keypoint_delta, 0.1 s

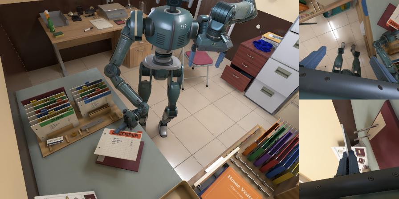R -112 781 484, -65 9 -75, 12 99 2, 3. L 268 399 608, 0 100 0, -100 0 -4, 110. Base. Camera 889, 6 73 69, 100 -8 0

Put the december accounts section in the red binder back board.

R501506499500503501499494500 L500500500 B500500500
